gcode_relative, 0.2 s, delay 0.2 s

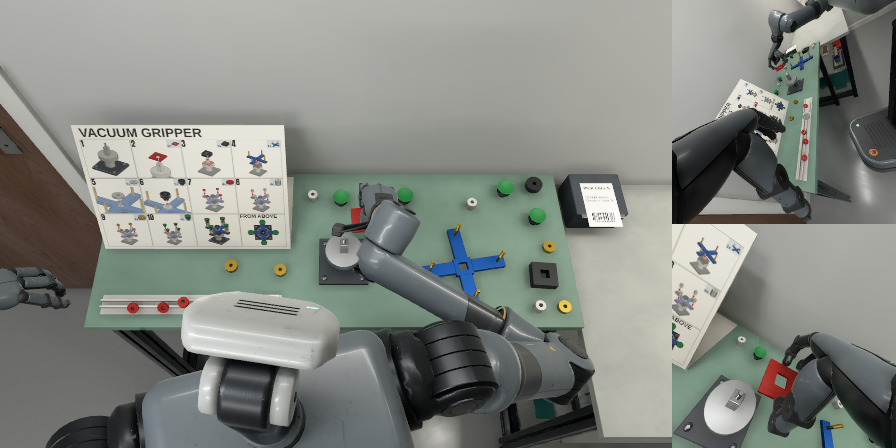R 434 -237 152, 4 9 -100, 96 -30 1, 29, tips 16 15 109, 27 78 110, 6 45 64, -14 43 56. L 348 376 273, -1 1 -100, -33 94 1, 96, tips 17 13 122, 29 -106 123, 6 -107 125, -18 -107 121. Camera -39 -46 1141, 43 -12 -89, -25 -97 0

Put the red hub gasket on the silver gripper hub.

T1 G91 G1 X-8.4 Y21.6 Z-2.2 A0.0 B0.0 C0.0 S13.7
